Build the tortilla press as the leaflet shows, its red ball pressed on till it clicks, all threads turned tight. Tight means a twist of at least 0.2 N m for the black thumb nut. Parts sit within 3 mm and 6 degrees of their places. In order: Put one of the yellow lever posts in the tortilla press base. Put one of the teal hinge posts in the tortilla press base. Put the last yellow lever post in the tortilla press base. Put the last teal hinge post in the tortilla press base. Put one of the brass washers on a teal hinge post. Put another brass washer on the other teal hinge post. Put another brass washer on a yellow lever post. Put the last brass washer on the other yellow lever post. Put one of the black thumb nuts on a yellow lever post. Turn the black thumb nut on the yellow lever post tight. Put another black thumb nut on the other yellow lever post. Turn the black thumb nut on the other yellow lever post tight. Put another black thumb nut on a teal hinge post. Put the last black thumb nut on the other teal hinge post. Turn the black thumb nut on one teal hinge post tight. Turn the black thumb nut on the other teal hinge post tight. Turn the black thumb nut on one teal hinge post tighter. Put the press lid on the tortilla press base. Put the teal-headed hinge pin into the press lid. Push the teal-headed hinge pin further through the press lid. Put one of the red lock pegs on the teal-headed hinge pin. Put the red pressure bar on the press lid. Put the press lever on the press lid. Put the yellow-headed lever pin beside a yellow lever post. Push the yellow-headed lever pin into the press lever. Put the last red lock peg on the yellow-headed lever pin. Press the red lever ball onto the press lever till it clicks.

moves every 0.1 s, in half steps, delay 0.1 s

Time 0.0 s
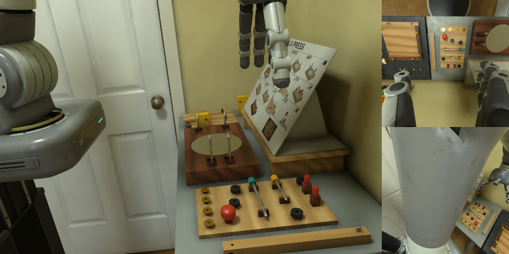C522 R534528385500600500502500600152t500408676i530590678m500590678r470590678e440427388

hold
R490504501500498500500
R476510504500494500500
R452516506500486500500
R430524508500480500500
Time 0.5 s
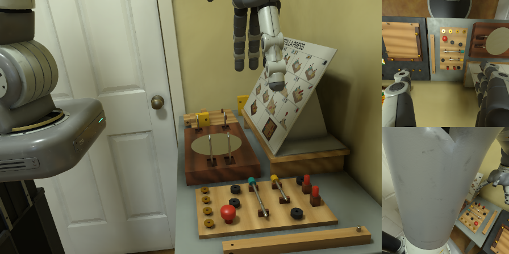C522 R528530386500600500496500600152t500408676i530590678m500590678r470590678e436425389

R411532511500476500500
R397538515500472500500
R399538512500472500500
R409534512500474502500
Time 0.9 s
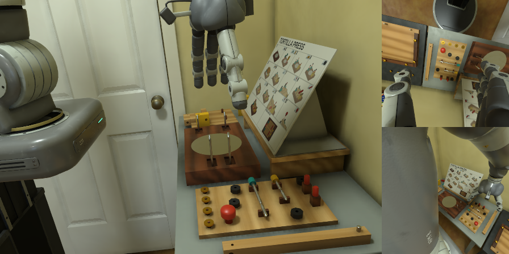C522 R507538389501600500476500597152t500408676i530590678m500590678r470590678e420423393

R429528510500480502500
R450520506500486502500
R472510502500492502500
R490504501
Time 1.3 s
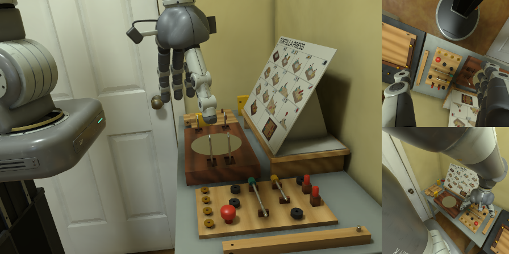C522 R496543391500600500465500594152t500408676i530590678m500590678r470590678e411423395

hold
hold
hold
B500500502
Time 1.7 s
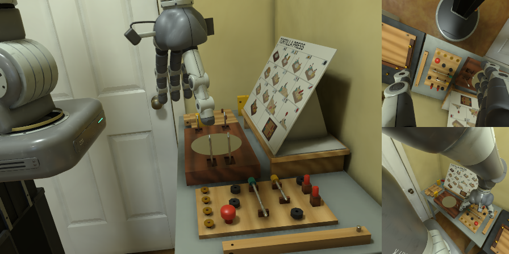C522 R495543391500600500465500594152t500408676i530590678m500590678r470590678e411423395

B500500506
B500500512
B500500519
B500500525
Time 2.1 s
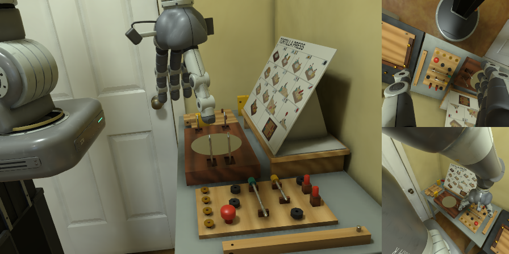C522 R495543393500600500462500593152t500408676i530590678m500590678r470590678e411423395

B500500531
B500500536
B500500541
B500500547
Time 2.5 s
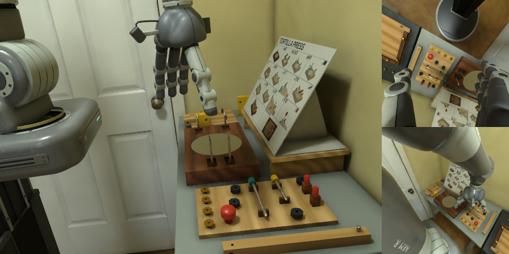C522 R495543403500600500453500588152t500408676i530590678m500590678r470590678e411423396

R500500502 B500500552
B500500556
B500500560
B500500565
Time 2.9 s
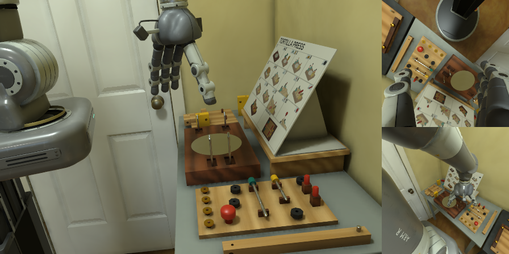C522 R491543421500600500438500578152t500408676i530590678m500590678r470590678e410423399

B500500569
B500500572
R498500500 B500500575
B500500577
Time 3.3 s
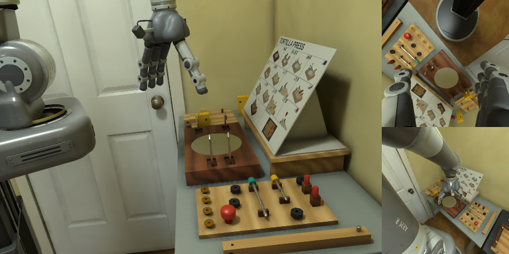C522 R482543441500600500422500562152t500408676i530590678m500590678r470590678e408423401

B500500579
B500500581
B500500583
B500500584
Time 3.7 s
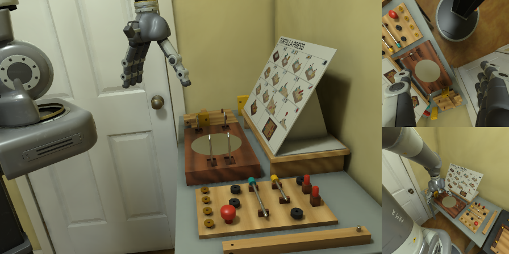C522 R470543458500600500410500544152t500408676i530590678m500590678r470590678e406423403

B500500584
B500500584
B500500584
B500500582
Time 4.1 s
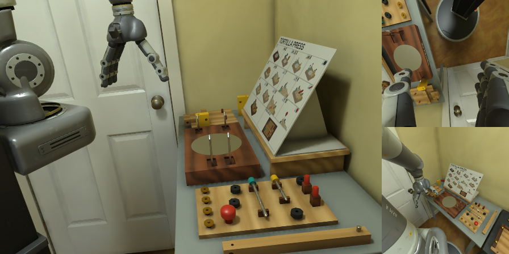C522 R448543476500600500401500516152t500408676i530590678m500590678r470590678e403423405

B500500581
B500500580
B500500577
B500500574
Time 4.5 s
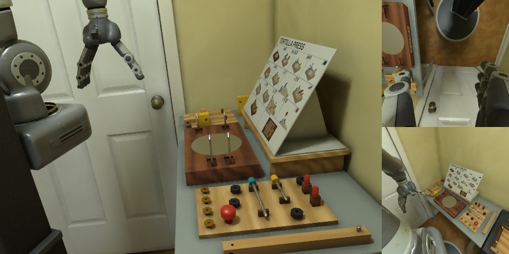C522 R426543486500600500400500492152t500408676i530590678m500590678r470590678e399423406

B500500571
B500500567
B500500564
B500500560
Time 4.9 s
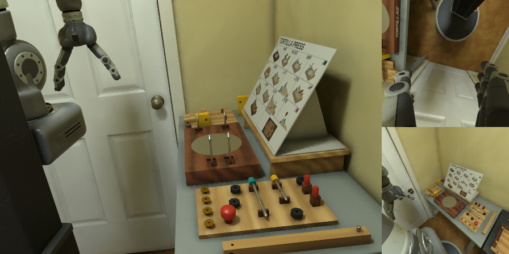C522 R406543490500600500404500471152t500408676i530590678m500590678r470590678e397423406

B500500555
B500500550
B500500546
R502500500 B500500540
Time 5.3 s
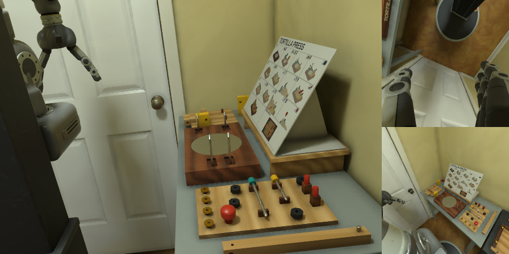C522 R390543490500600500410500456152t500408676i530590678m500590678r470590678e395423406

B500500534
B500500529
B500500523
B500500517
